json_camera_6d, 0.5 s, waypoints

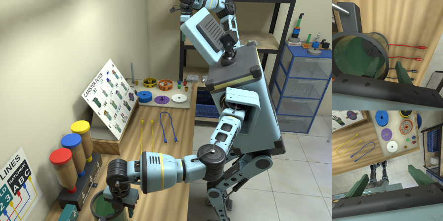R 111 -435 1477, 0 82 57, 21 -56 80, 110. L -154 370 932, -1 81 58, 96 17 -22, 46. Base. Camera 977, 0 -82 -57
{"right": {"position": [0.111, -0.435, 1.477], "rotation": [-0.977, -0.122, 0.174, 0.212, -0.561, 0.800], "gripper": 0.110}, "left": {"position": [-0.154, 0.370, 0.932], "rotation": [0.277, -0.557, 0.783, 0.961, 0.166, -0.222], "gripper": 0.046}, "base": [0.000, 0.000, 0.000]}

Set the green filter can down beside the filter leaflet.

{"right": {"position": [0.111, -0.435, 1.477], "rotation": [-0.977, -0.122, 0.174, 0.212, -0.561, 0.800], "gripper": 0.110}, "left": {"position": [-0.154, 0.370, 0.932], "rotation": [0.277, -0.557, 0.783, 0.961, 0.167, -0.221], "gripper": 0.006}, "base": [0.000, 0.000, 0.000]}
